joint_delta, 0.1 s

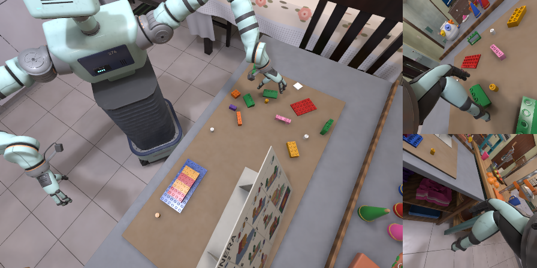R joints 79 89 -67 121 79 -70 82, 543 -290 90, 0 0 -100, 100 0 0, 76, tips 12 -5 104, 17 84 105, 4 84 105. L joints 8 126 -33 104 81 -38 101, 435 609 68, 0 0 -100, -59 -81 0, 81, tips 13 11 103, 18 -89 104, 3 -90 105. Torso joints 146. Base. Camera 877 151 819, -43 11 -90, 37 93 -6

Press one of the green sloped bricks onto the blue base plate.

R500500500499500501499501t500500500i500500500m500500500 L494486486486480512507500t500500500i500499500m500500500 B500500500
